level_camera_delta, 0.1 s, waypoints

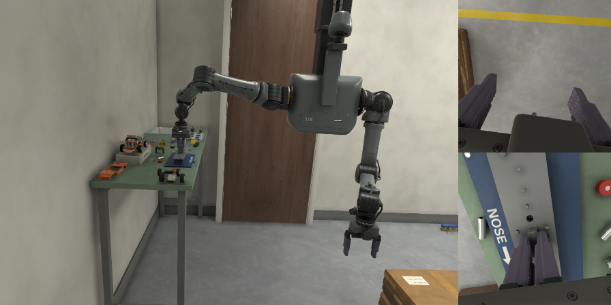R -244 413 1621, 0 100 0, -100 0 -2, 9. L 534 642 1048, 0 100 0, -100 0 7, 94. Base. Camera 1325, 1 25 97, 100 -5 0

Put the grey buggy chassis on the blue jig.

R498504500500499500491 L500499500 B500500500
